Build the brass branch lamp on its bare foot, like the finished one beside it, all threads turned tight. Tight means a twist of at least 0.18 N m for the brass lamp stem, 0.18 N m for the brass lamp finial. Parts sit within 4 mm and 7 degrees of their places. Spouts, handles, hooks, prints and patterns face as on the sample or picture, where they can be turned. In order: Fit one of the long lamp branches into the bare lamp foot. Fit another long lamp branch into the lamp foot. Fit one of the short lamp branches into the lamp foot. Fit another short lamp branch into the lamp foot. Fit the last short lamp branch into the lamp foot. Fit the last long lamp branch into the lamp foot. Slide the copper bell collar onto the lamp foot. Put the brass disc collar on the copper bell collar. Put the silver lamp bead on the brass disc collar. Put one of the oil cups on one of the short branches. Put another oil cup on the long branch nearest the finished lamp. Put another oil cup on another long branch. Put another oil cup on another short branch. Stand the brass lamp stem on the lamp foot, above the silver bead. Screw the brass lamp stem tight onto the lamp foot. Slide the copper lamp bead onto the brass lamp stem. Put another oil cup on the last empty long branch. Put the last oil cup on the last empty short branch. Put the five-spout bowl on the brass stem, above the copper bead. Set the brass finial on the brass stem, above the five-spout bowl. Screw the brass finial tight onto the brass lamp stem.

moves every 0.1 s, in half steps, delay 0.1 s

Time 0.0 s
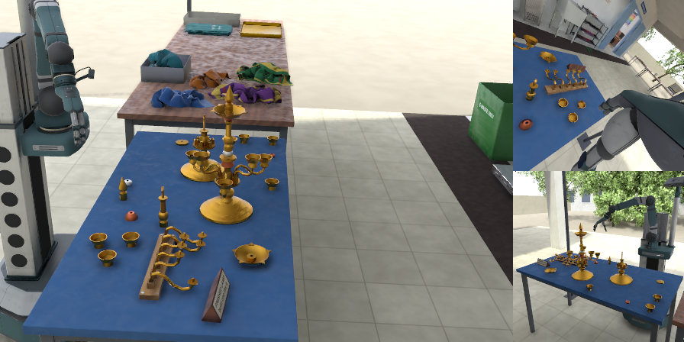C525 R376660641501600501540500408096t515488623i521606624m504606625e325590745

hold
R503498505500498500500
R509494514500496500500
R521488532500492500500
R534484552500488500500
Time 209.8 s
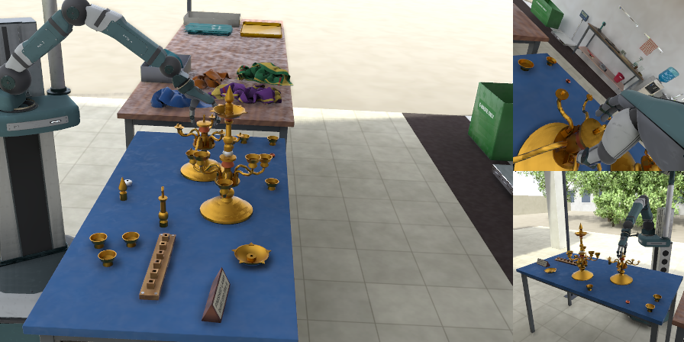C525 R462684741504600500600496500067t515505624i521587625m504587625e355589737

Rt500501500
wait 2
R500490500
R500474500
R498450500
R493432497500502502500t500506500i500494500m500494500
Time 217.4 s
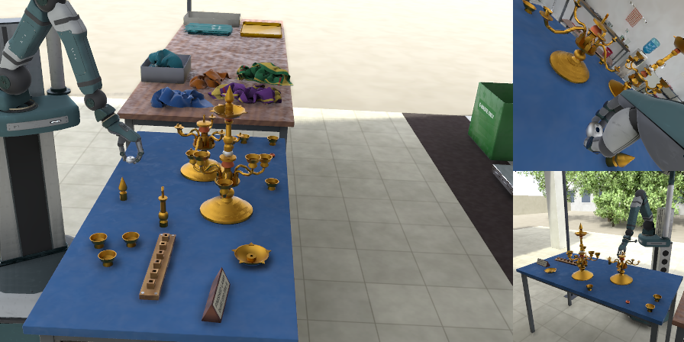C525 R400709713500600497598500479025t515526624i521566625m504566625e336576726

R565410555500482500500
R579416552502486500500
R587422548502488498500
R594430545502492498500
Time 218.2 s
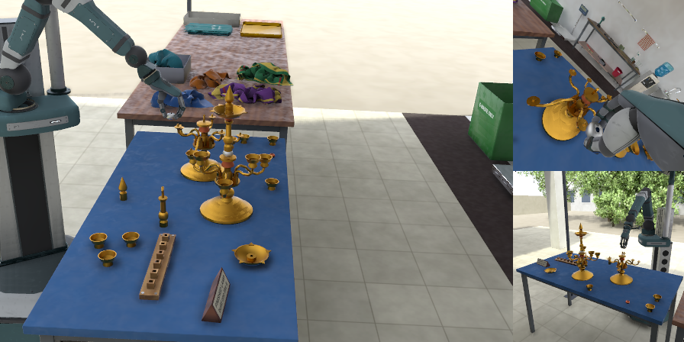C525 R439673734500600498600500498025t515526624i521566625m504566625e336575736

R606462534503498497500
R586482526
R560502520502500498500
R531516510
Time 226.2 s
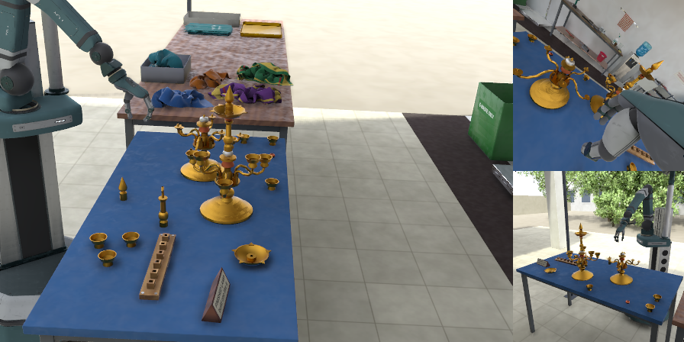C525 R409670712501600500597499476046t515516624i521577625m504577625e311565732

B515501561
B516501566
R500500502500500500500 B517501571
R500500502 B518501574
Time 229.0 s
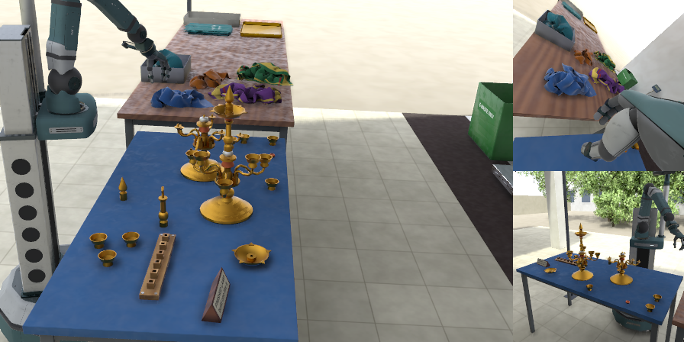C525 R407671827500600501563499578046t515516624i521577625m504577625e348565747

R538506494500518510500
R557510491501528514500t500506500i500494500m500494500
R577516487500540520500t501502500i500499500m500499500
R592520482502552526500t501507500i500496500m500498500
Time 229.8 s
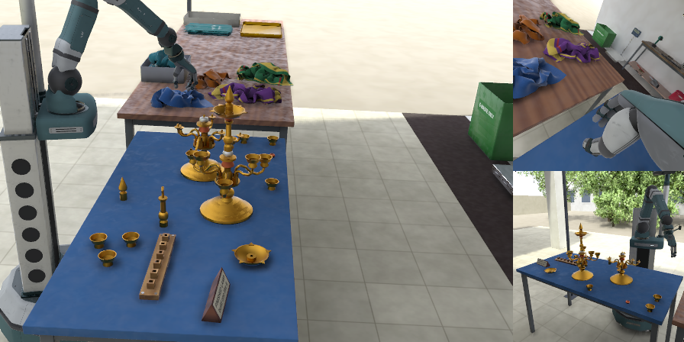C525 R436678823473595512593523529032t516523624i521570625m504571625e367572759

R621550471507582531500t500504500
R618554470505584530500i500498500m500499500
R614556471505582530500t501509498i500495499m500497499
R611560473502580526500t500503500i500498500m500499500
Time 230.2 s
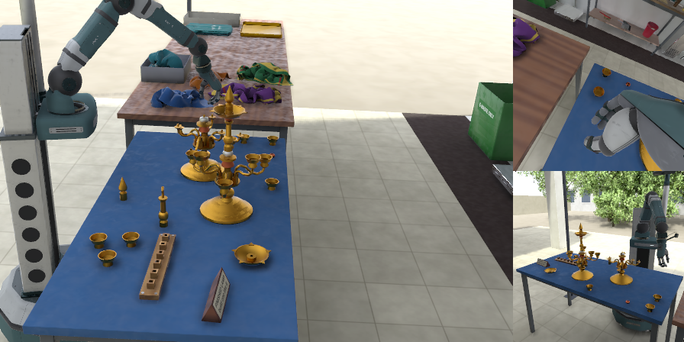C525 R461688818464586537584546473024t515527624i521565625m504566625e388586765

R607562476501576524500t500506498i500495499m500497499
R603564477498572521500t499497501i500502501m500500501
R594562481498564517500
R582558484497554513500
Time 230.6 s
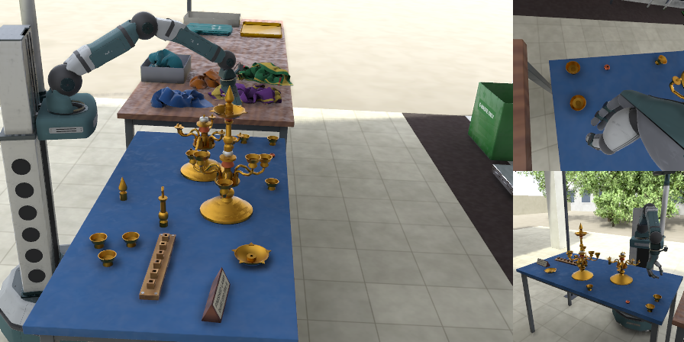C525 R485701814475580554546559434016t516533623i521562625m504564625e407609768

R561554489498538509500
R540552495499524504500t500499500
R518540500500512502500
R506528501
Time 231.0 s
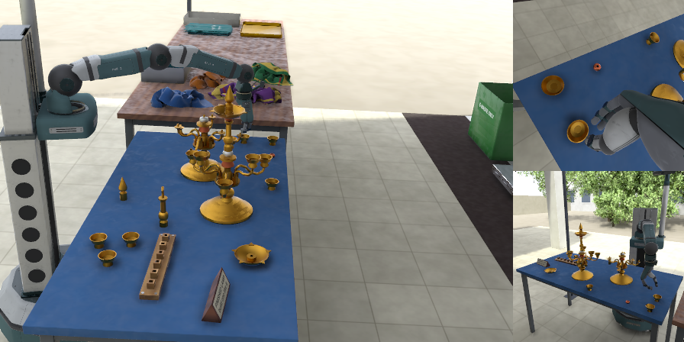C525 R499714811486580559518560422021t515529624i521565626m504565626e417636769

R502512500
hold
R500500500
hold
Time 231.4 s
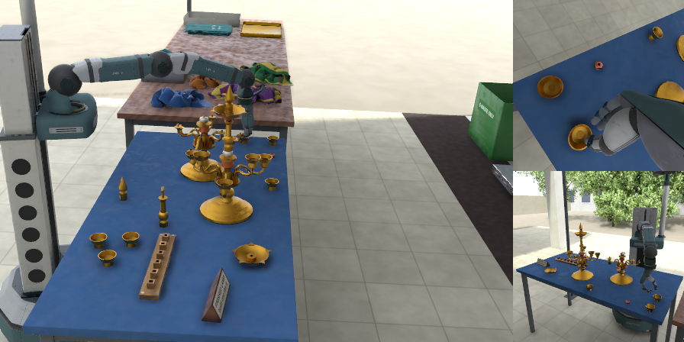C525 R500718811487580559517560422022t515528624i521565626m504565626e418640769

hold
R502510502502500498500
R502522502
R502534502501500496500
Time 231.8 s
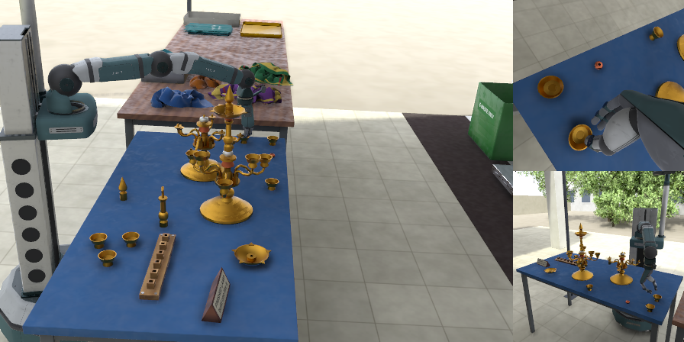C525 R500719811488580559517560422022t515528624i521565626m504565626e418640769

R503540503503500495500
R501532506
R500520508
R499510504
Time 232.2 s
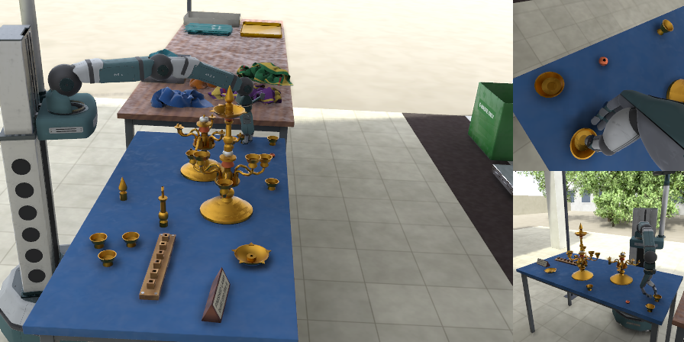C525 R501726812489579560519561423022t515528624i521565626m504565626e418644769

hold
hold
Rt500505500i500494500m500494500
hold
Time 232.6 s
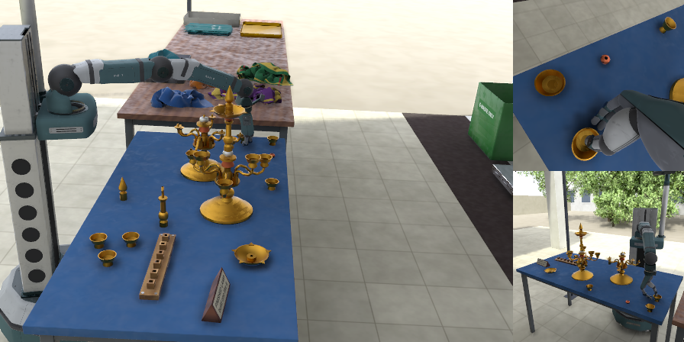C525 R501728813490579560519561423021t515528624i521565626m504565626e418645770

R500500500500500500500t500505500i500493500m500494500
Rt500505500i500493499m500494499
Rt500504500i500493500m500494500
Rt500505500i500494500m500494500
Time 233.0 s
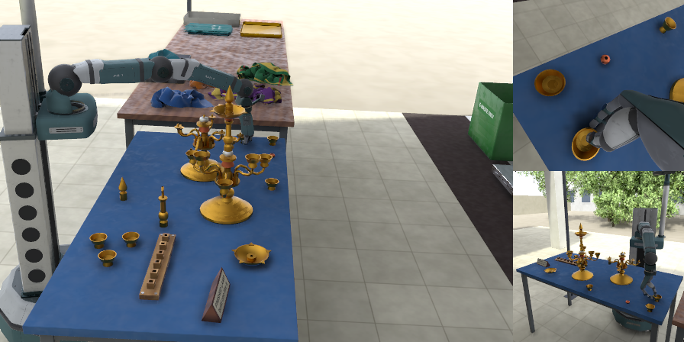C525 R501728813490579560519561423007t515535625i521556626m504557625e418645770

Rt500505500i500495500m500495500
Rt500505500
Rt500502499i499496499m500499499
Rt501507497i499494497m500498498
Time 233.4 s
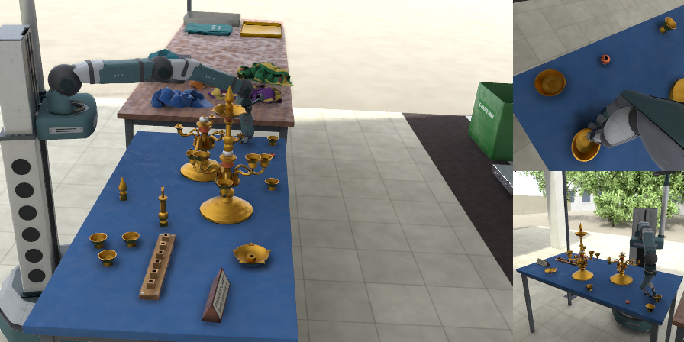C525 R501728813490579560519561423000t515538625i522552626m504552626e418645770

Rt501512495i499491496m500496497
Rt502514495i499491496
R500498500
R500494500
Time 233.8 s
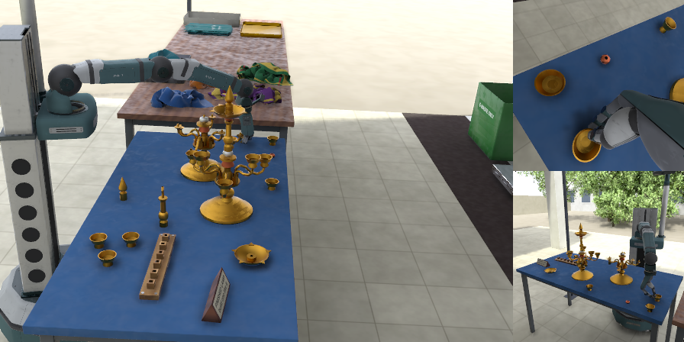C525 R501728813490579560519561423000t515539624i521550625m504552625e418645770

R500490500
R500486500t502513495i499490496
R500482500
R498472500
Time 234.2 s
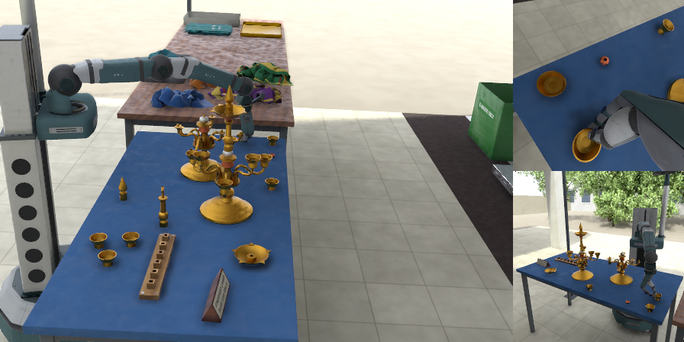C525 R501725813490579560519561423000t515539624i521551625m504552625e418644770

R498466500
R500468500
R500474500
R500486500
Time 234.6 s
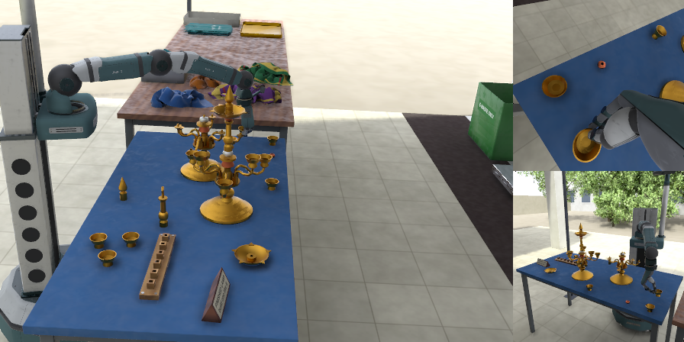C525 R501719813490579560519561423000t515539624i521550625m504552625e418639770

hold
hold
hold
R496492493500504500500
R489482488500508500500
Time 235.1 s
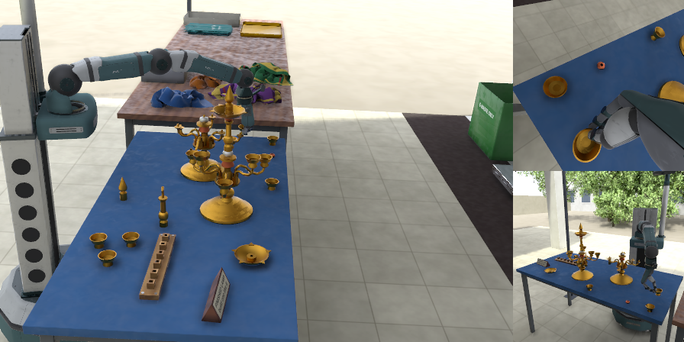C525 R501718813490579560519561423000t515539624i521550625m504552625e417638770

R481466478500514500500
R470454466500522502500
R459440452499534504500
R451428443499542504500
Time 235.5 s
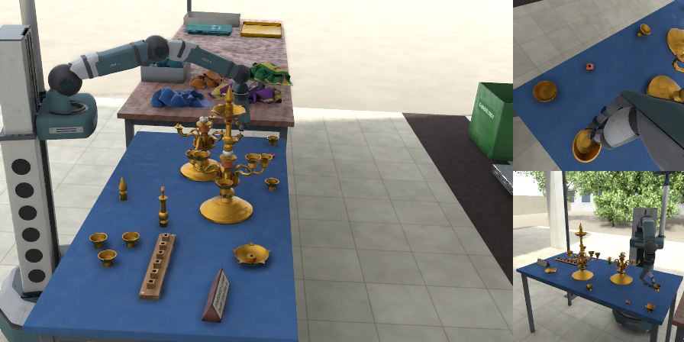C525 R497711808496579561510561421000t515539624i521550625m504552625e415623767

R443420437499550504500
R436418432497556507500
R433420429497562507500
R435422428497564507500
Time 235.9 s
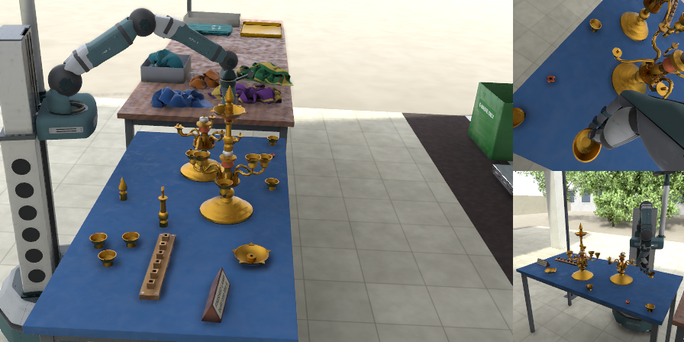C525 R485694795516580558479560423000t515539624i521550625m504552625e403598760

R433424429495564507500
R433428429495562507500
R437434430495558507500
R443444437495552505500
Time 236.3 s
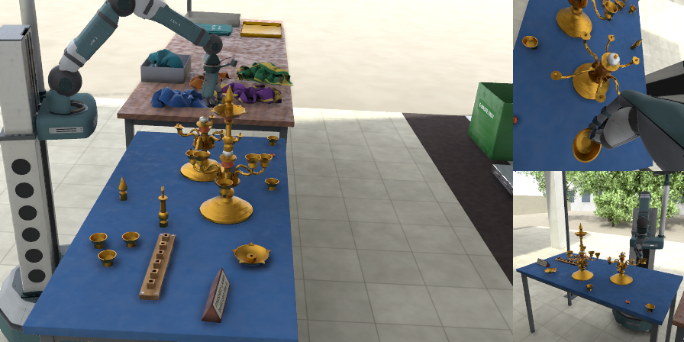C525 R471678778538582543443557441000t515539624i521550625m504552625e388581752

R454466449497542505500
R467488462497530505500
R483508479498514502500
R495518495
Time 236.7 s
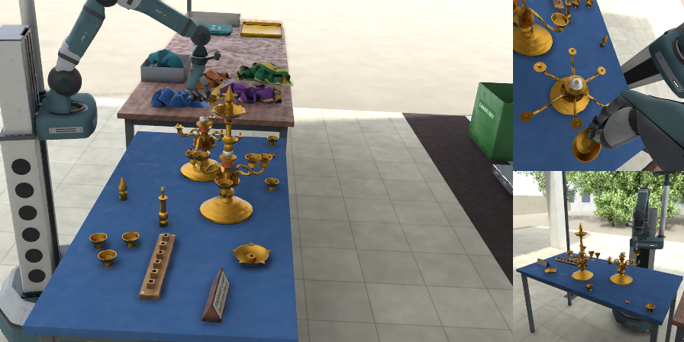C525 R461670766548584527426555461000t515539624i521550625m504552625e378574746

R500514500
hold
hold
hold
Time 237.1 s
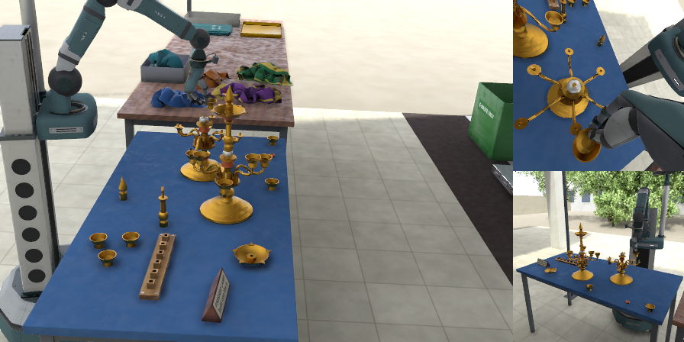C525 R460673765548584526425554462000t515539624i521550625m504552625e378574746

R503502495
R507508486500502502500
R510512479
R510514479500500502500
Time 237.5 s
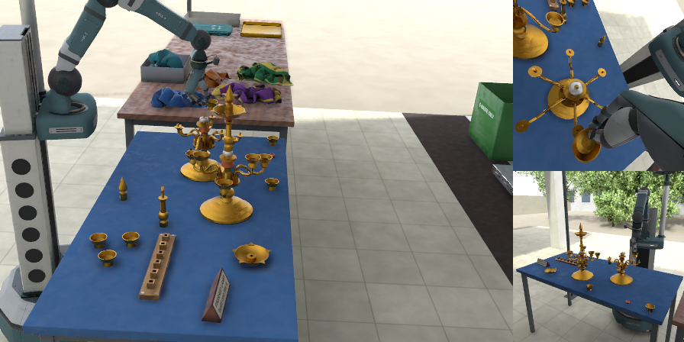C525 R462675762547584526424554463000t515539624i521550625m504552625e380575746

R505512487
R503512493
R502510498t502513495m501497499
R502510498
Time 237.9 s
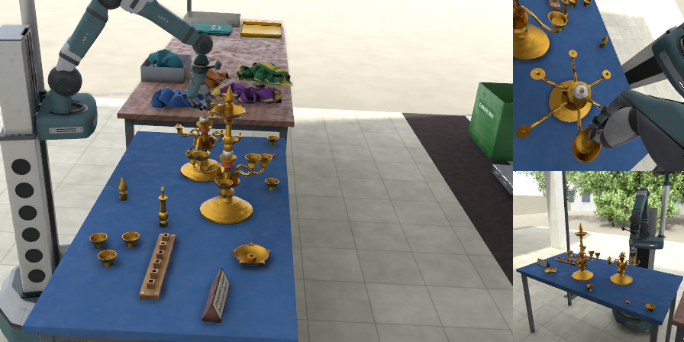C525 R462677760546585526424553463000t515539624i521550625m504552625e381576745

R500506500
R500504502
R498502502
R497502503
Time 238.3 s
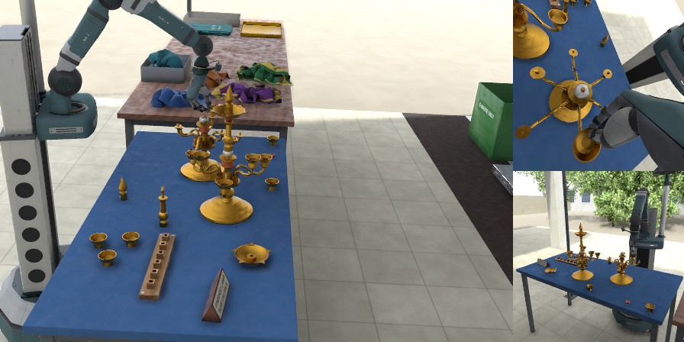C525 R463678761546585526424553463000t515540624i521551625m505552625e382576745

R496502499
R497502497
R502502498
R502504500
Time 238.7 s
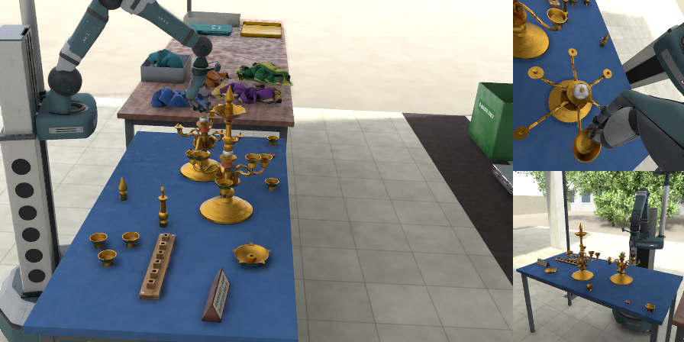C525 R462679760547585526424553463000t515540624i521551625m505552625e382576745

R502506500
R502506500
R500504500
hold
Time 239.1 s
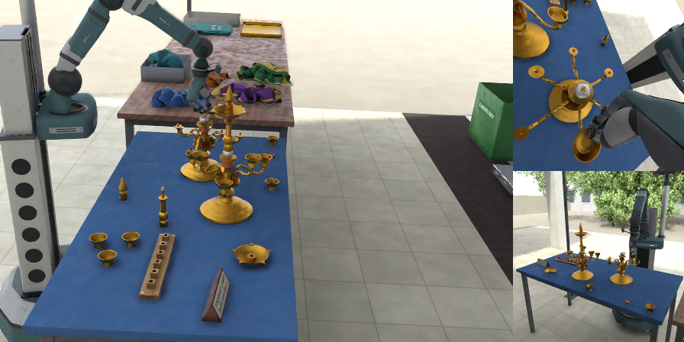C525 R463680760546585526424553463000t515540624i521550625m505552625e383577745

R500500500
hold
R500500500500500502500t502510497i499493497m500497499
Rt501503499i500497499m500499500
R500500500500500500500t500499500i500501500m500501500
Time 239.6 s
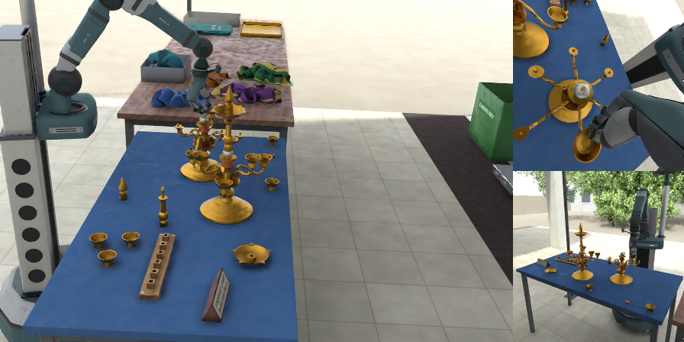C525 R462680760546585526424553463000t515539624i521550625m505552625e383577746

Rt500497500i500503500m500504500
Rt500496500i500508501m500506500
Rt501489500i500515500m500511500
Ri500512500
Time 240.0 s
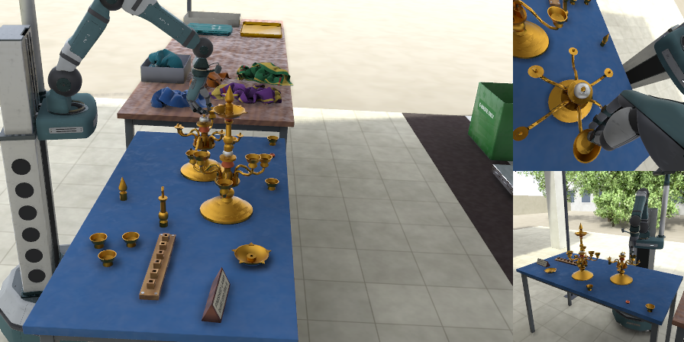C525 R462680760546585526424553463003t514536624i521554626m505555625e383577746

Rt501495500i500506499
hold
Rt500502500
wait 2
R498492498
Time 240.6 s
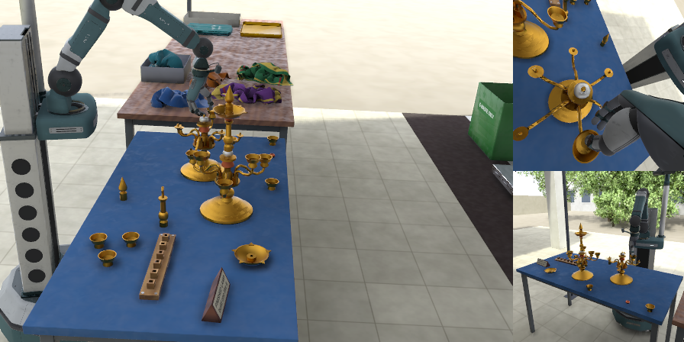C525 R462680760546585526424553463020t515529624i521564625m505564625e383577746

R493482495
R490466492
R489456486
R476464456500504500500
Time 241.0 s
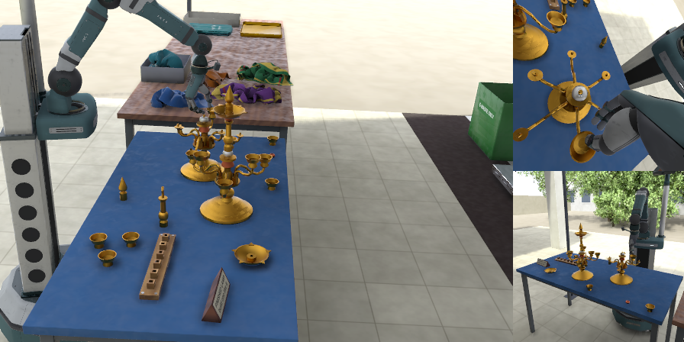C525 R461676760546585526424553463020t515530624i521564625m505564625e380575745

R462482422502508500500t500499500i500501500m500501500
R454494402502510500500
R450500394502510498500
R448504395502512498500
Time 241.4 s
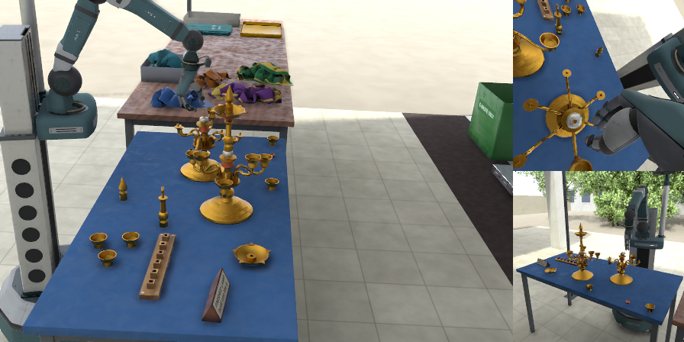C525 R454671744548584524422554467021t515529624i521565625m505565625e371570739

R448506393502512500500
R448510395502512500500
R448514395502514498500
R448518395502514498500
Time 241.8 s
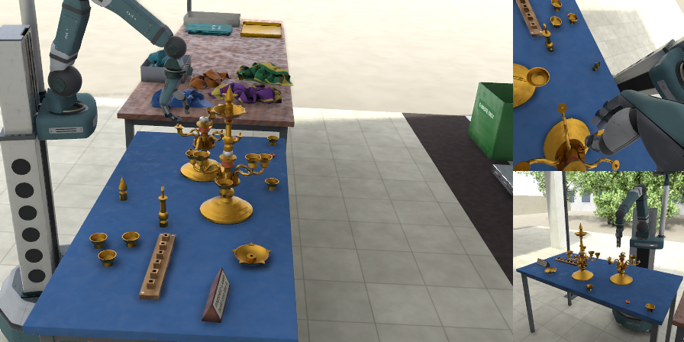C525 R442672720551583521421555474022t515529624i521565625m504565625e362567733

R450520394502514498500
R450522396500514498500
R450524396500514498500
R450526396500514498500
